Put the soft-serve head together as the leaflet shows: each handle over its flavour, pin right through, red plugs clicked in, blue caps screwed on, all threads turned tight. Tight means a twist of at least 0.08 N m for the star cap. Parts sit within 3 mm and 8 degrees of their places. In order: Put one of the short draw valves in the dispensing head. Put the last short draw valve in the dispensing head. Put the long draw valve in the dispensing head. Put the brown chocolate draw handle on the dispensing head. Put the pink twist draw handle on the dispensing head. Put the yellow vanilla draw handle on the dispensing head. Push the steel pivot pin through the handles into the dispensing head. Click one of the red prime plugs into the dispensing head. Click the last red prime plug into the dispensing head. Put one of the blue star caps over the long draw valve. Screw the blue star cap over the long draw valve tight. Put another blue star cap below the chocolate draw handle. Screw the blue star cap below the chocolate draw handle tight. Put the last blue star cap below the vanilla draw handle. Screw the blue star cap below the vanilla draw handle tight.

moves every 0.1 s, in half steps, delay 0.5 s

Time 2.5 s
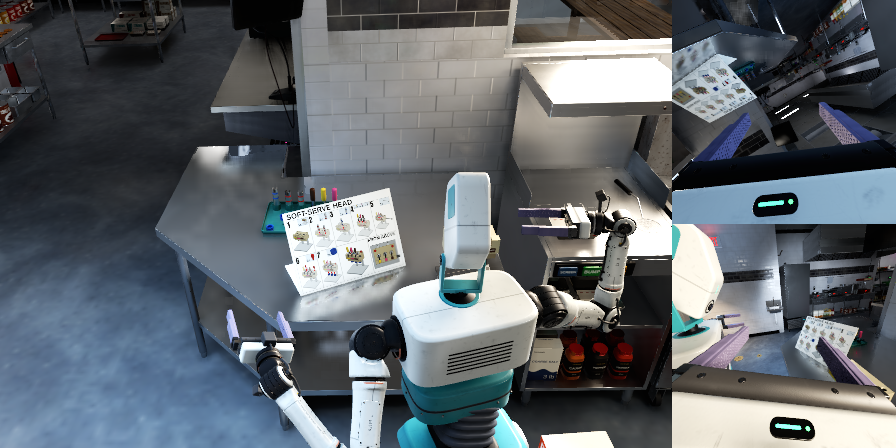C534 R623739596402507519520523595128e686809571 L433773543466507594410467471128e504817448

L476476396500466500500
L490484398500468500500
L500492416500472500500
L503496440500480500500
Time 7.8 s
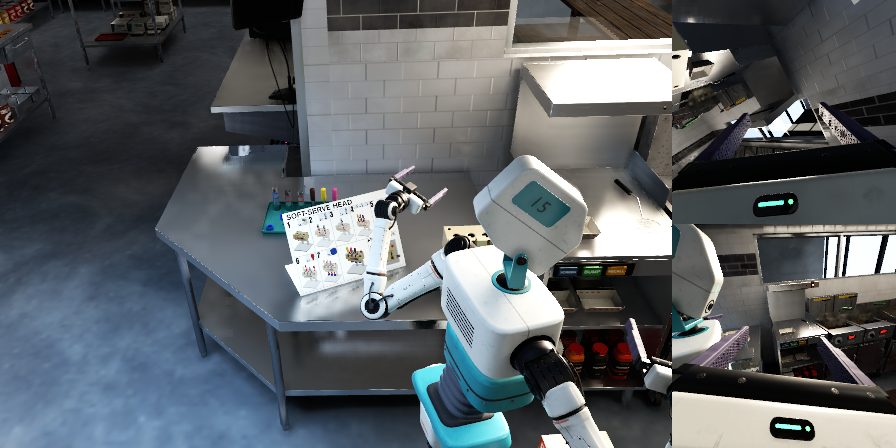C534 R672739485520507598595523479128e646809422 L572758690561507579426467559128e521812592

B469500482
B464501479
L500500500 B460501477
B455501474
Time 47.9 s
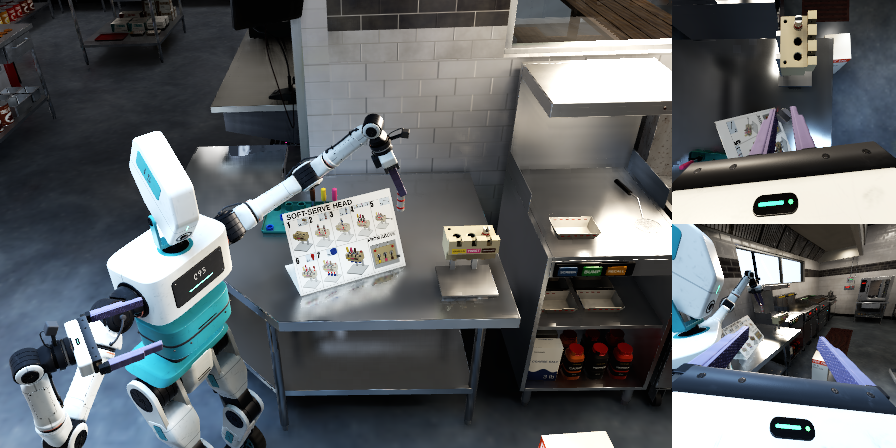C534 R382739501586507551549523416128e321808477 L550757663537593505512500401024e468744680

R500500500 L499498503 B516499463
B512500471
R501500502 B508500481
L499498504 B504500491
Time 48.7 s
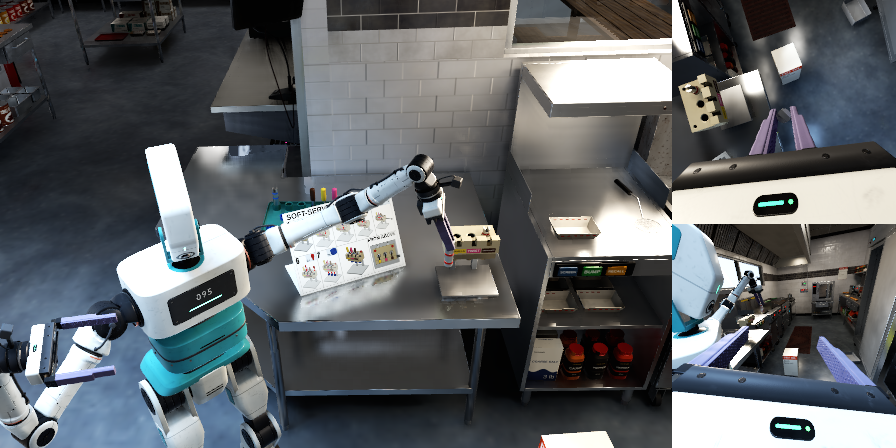C534 R367739486597507523521523405128e299808483 L575757591537593493482500402024e504745628

R508500498 L504504501501498502500 B538502553
B544502561
L501500502 B548503567
B550503571
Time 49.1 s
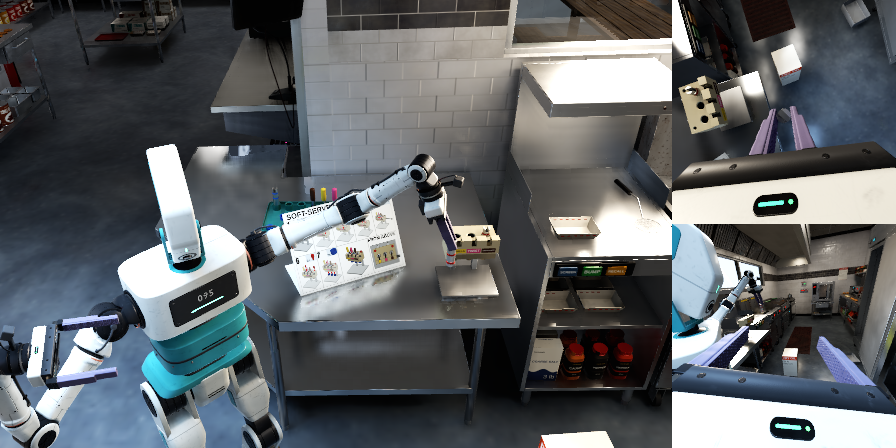C534 R370739484597507525523522405128e301809480 L577756594538592494484500401024e505745627

B550503572
B548503570
B545503564
B540503556
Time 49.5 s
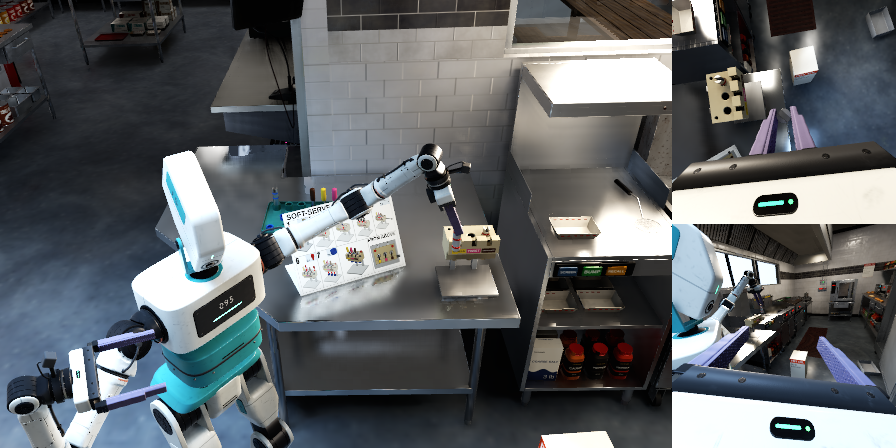C534 R400739471591507541539523411128e329808458 L585757615537593501502500400024e508745634

R498500501 B533502546
L497498499 B524501535
B514500521
L497496497 B505500508
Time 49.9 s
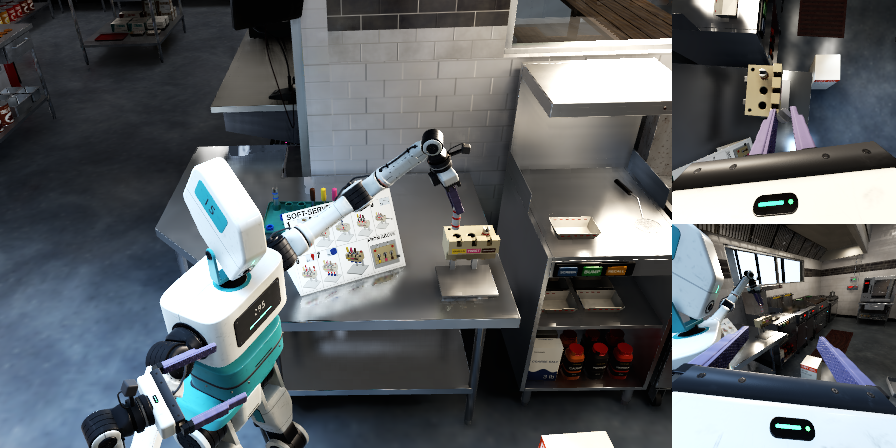C534 R436739464581507558556523420128e374808434 L588757640536593508521500402024e509745646

R493500498 L499496496
hold
R500500500
hold
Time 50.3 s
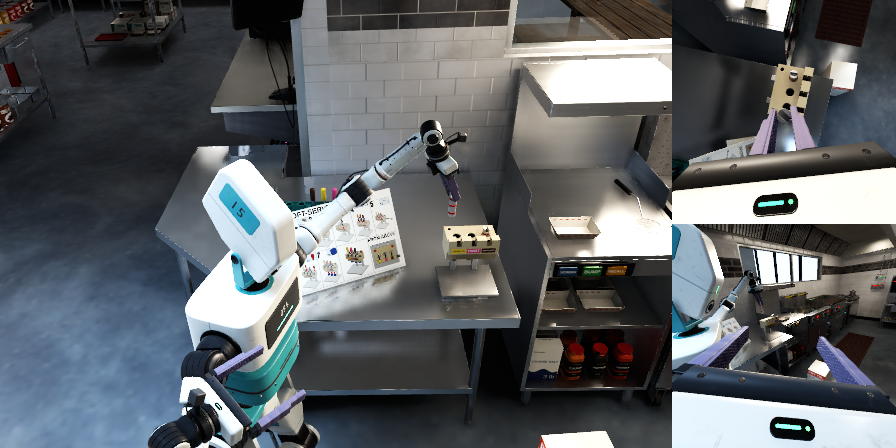C534 R465739463571507570567523430128e406808425 L588757661535593513536500407024e509745654

hold
hold
L504510501500490500500
L509520501500478500500
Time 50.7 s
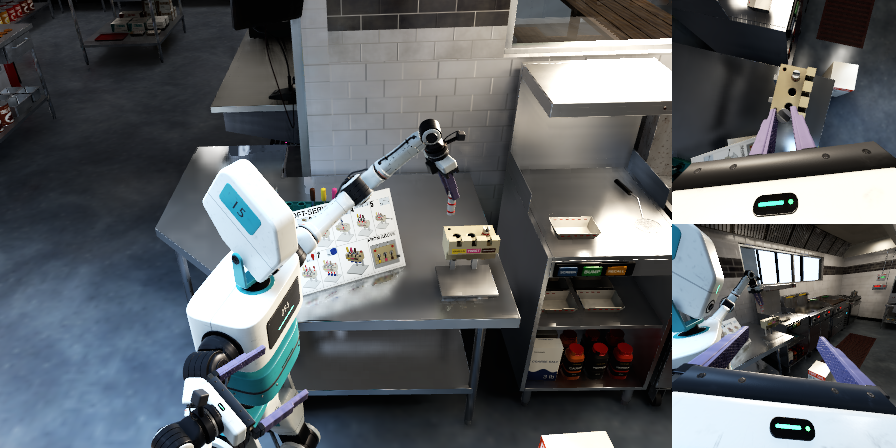C534 R465739463571507570568522430128e409809424 L588757661535593513536500407024e509745654

L513528500500472500500
L513532500500468500500
L513536500500464500500
L513536500500464500500
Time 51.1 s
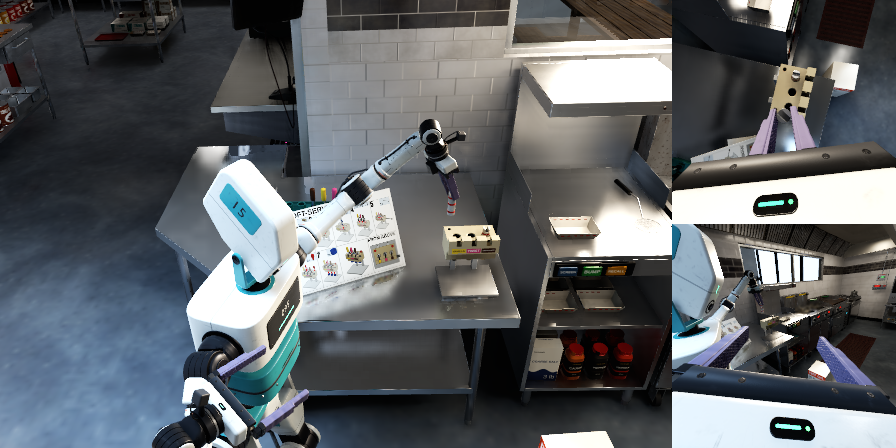C534 R465739463571507570568523430128e409809424 L588757661535593514537500407024e509745654

L513538500500466500500
L513540500499470498500
L508538499499480498500
L502534499500492500500
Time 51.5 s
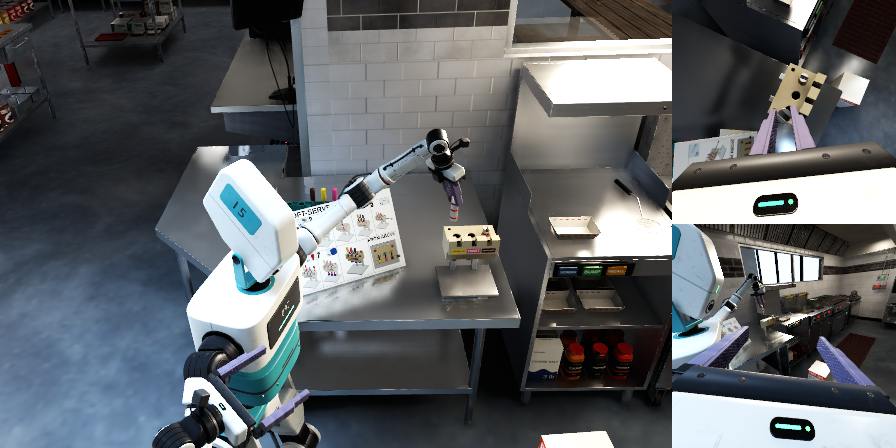C534 R465739463571507570568523430128e409808424 L591764662530593522558500418024e511747653

L500520500
hold
hold
hold
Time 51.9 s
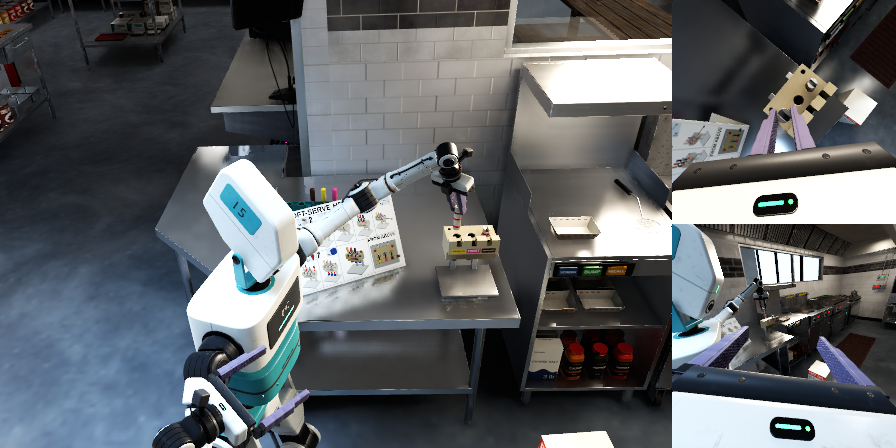C534 R465739463571507570568523430128e409808424 L594773662525593528576500435024e514750651

hold
L500508500
L500516500
L500520500
L499520498
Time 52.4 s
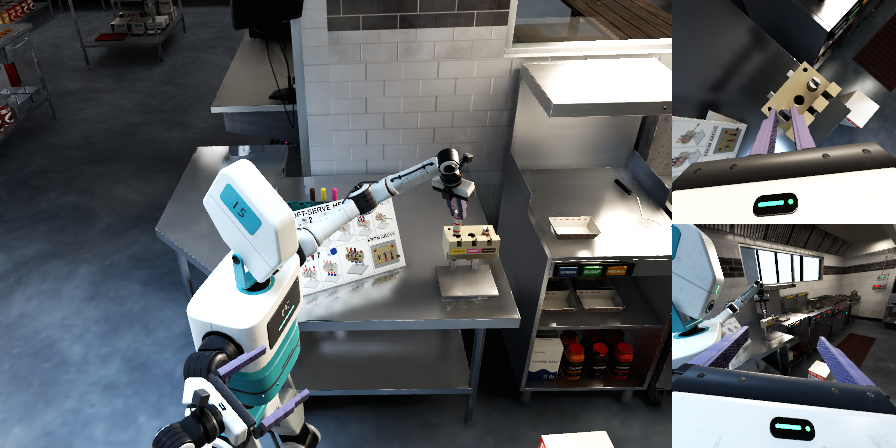C534 R465739463571507570568523430128e409808424 L594777662524593529577500436024e513752652

L499530498
L498542501
L498548501e485514520
L500546500e490514514
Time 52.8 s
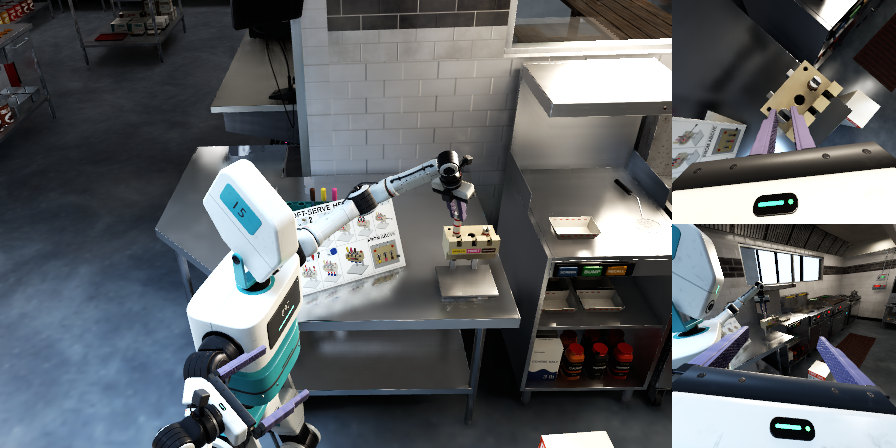C534 R465739463571507570568523430128e409808424 L594779662524593529577500436024e513753653

L500536500e494514508
L499524498
L498510501
L498504501
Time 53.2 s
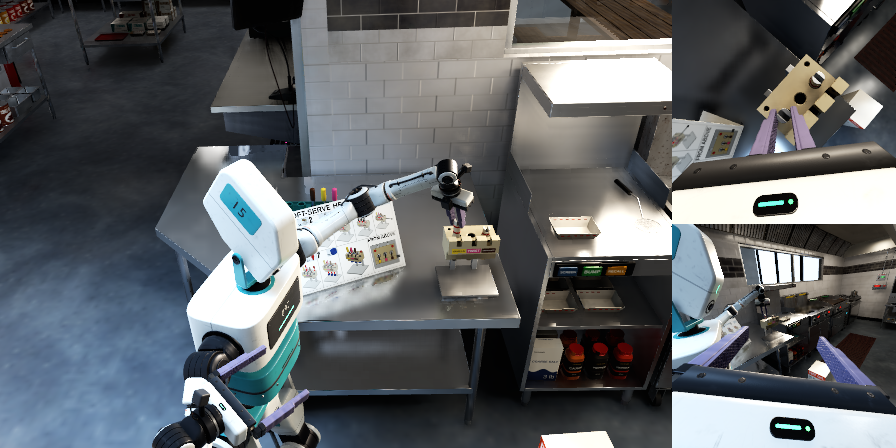C534 R465739463571507570568523430128e409809424 L594787662524593529577500436024e512757655

hold
hold
L499500498500500500510
L500500500500500500509
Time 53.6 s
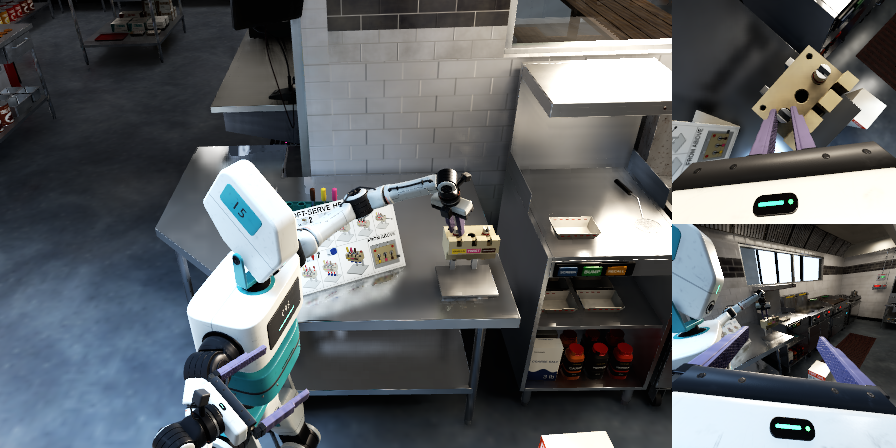C534 R465739463571507570568523430128e409808424 L594794662524593529577500436024e510760658

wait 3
L500500500
L499492498
L496476495
L494458494
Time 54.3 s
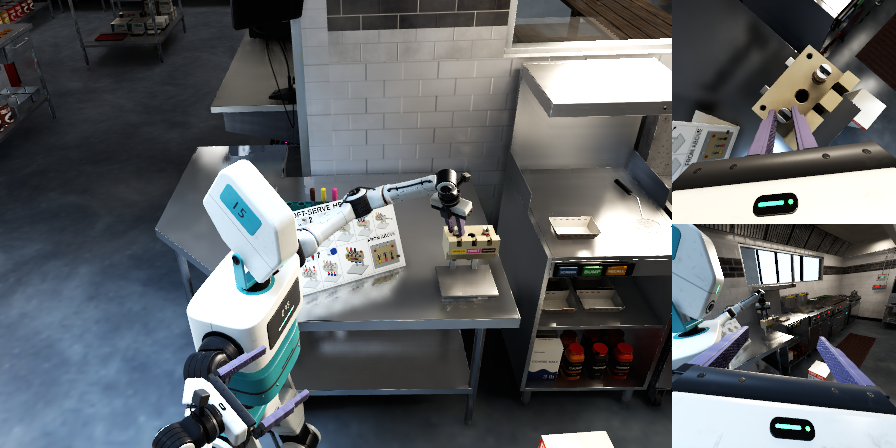C534 R465739463571507570568523430128e409809424 L594794662524593529577499436028e509760658

L493446492
L494438494
L496434495
L500442500
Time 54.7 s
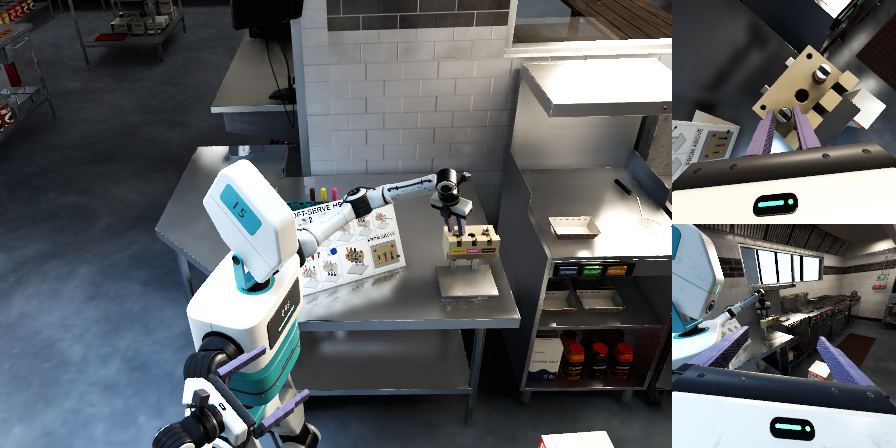C534 R465739463571507570568523430128e409809424 L594793661524593529577500436033e510760658

L503456501
L501472502
L501488502
hold
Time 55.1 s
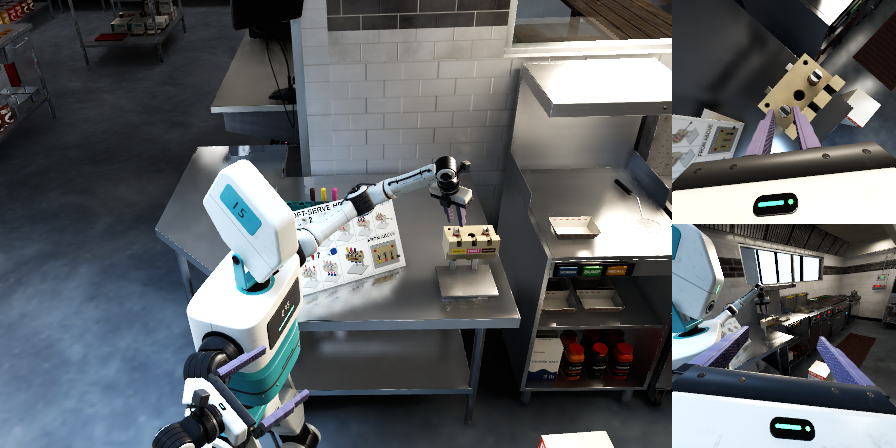C534 R465739463571507570568523430128e409809424 L592782660525593528577499436033e511756655

hold
hold
B497500496
B488500487
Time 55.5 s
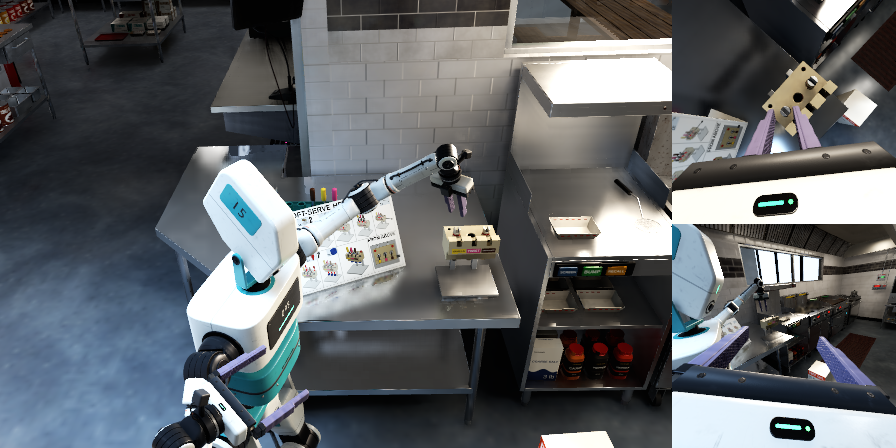C534 R465739463571507570568523430128e409809424 L592772660524593528577499436033e514750651

B475501473
L496496499 B462501459
R492498501 L497496497 B452502448
B445503440
B441504434
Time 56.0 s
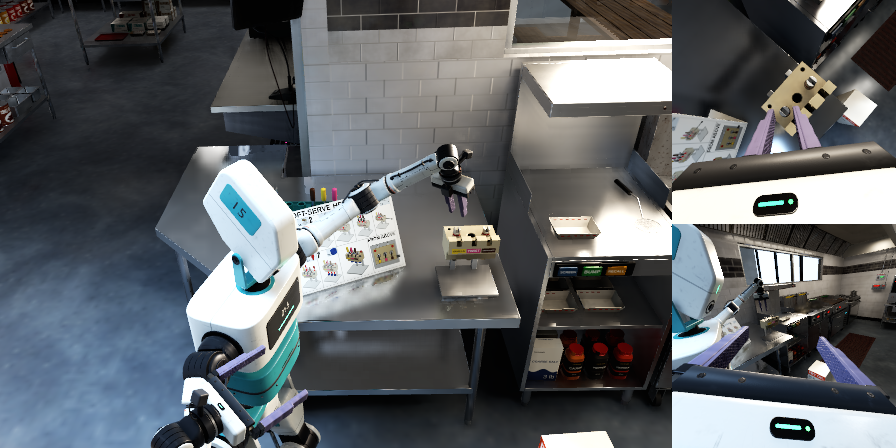C534 R464739463571507570567523430128e408809424 L593772660524593528577500436033e514750651

B439504431
L500500500 B440504433
R500500500 B443503437
B450503444
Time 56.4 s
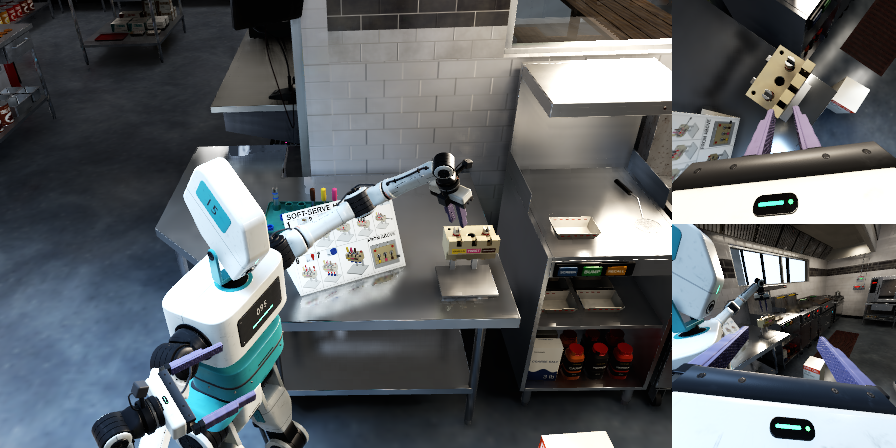C534 R434739465580507560557523421128e379808433 L589772641528593525567500426033e511750645

L503502501 B459502454
L503502501 B470501467
R506502498 L503502501 B483500480
L503502501 B494500494
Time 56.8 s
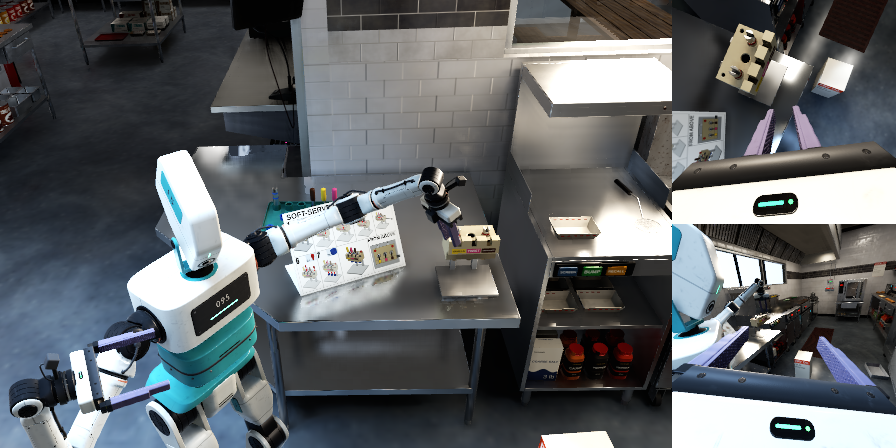C534 R396739475590507544541523412128e331809456 L581772619532593519552500415033e504750636

L504504501 B499500506
R504500499 B497500515
B493500523
R499498504 L497498503 B490500532
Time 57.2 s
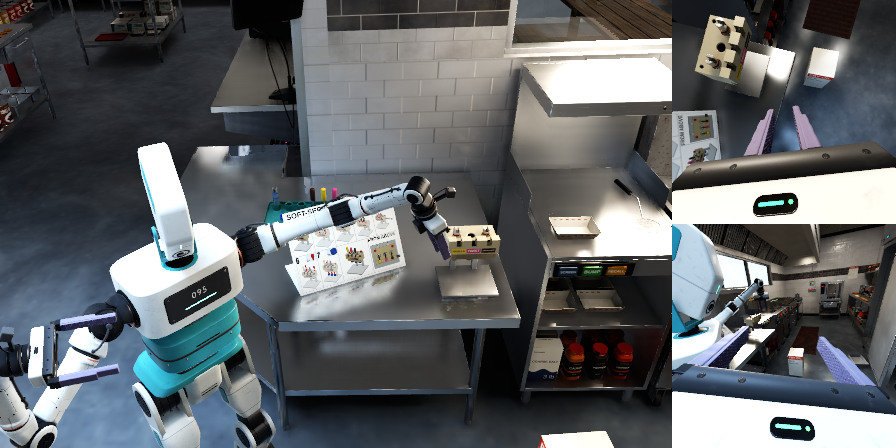C534 R366739488595507529527522406128e301809478 L571772603535593514538500408033e498750631

L499498503 B488500540
L501500502 B486499547
B484499554
L499498503 B482499561
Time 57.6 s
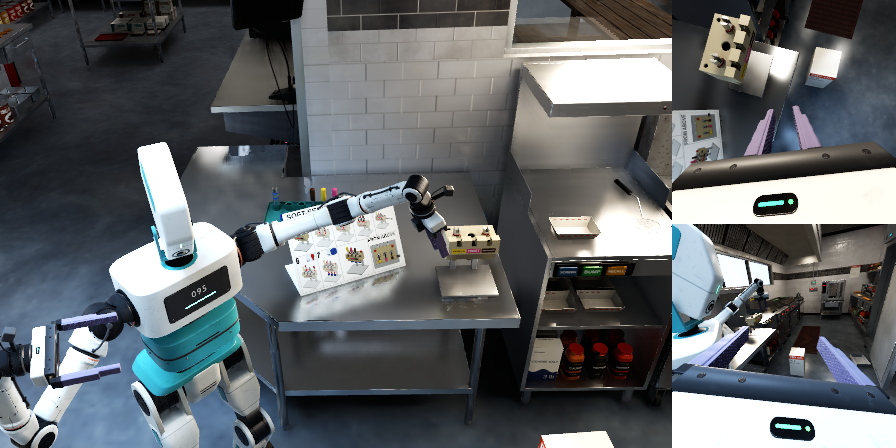C534 R368739488595507531529523407128e300809479 L571772607535593515540500408033e496750634

R500500500 L499500503500498500500 B481499566
B480499571
B479499574
R500500500 B478498577
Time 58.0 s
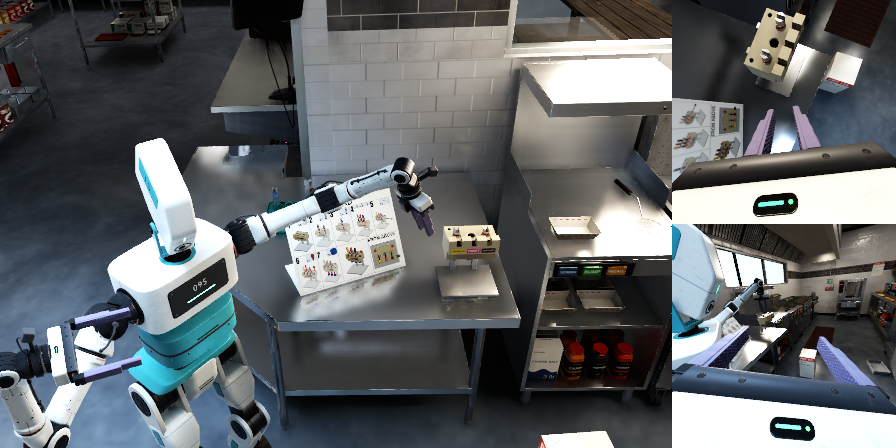C534 R378739493589507544542523412128e310808475 L562772639532593519552500415033e486750652

B477498579
L498498501 B477498580
B477498579
L500500500 B478499578
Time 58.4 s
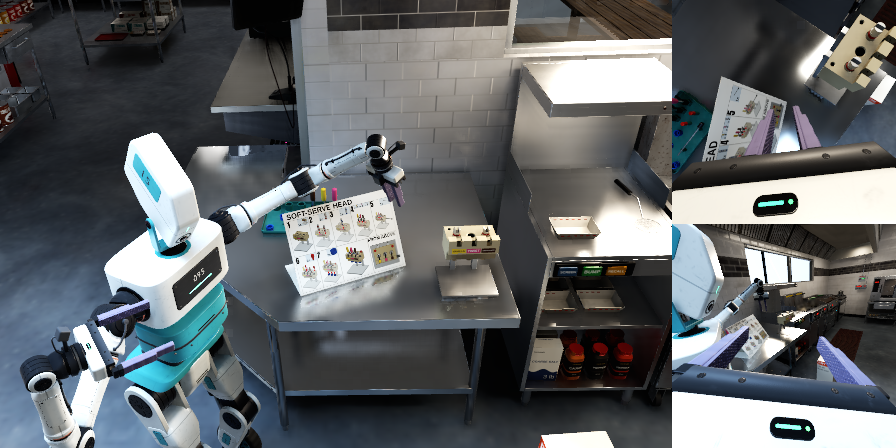C534 R389739501580507560557523421128e328808471 L543772678528593525568500426033e464750680

B478499576
B479499572
B480498568
B482499563
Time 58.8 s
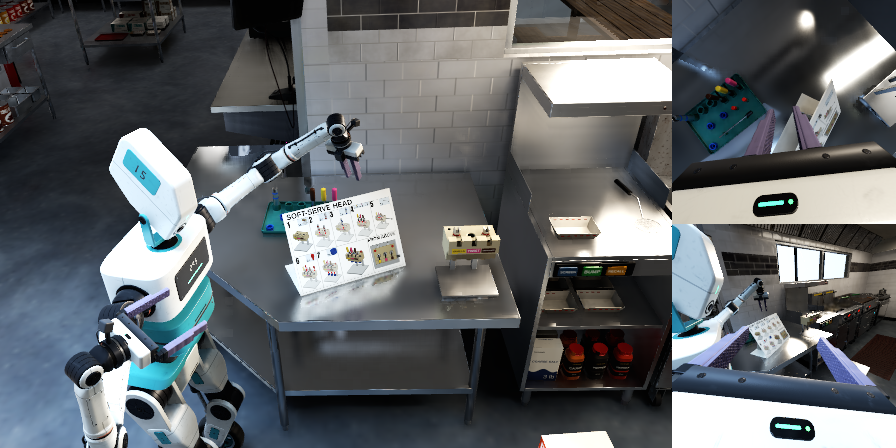C534 R403739517561507579576523440128e349809470 L502772729520593532585499447033e430750707

B484499557
R500500500 L502500499 B486499551
B488499544
B490500535
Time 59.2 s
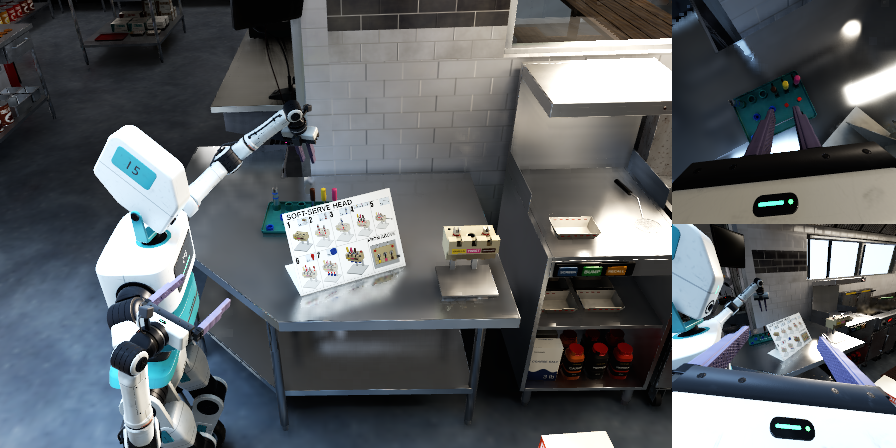C534 R410739533541507591588522459128e370809475 L458772762512593535595499468033e393750724

L504500499 B492500527
B494500518
R501500497 B497500510
L503500497500502500500
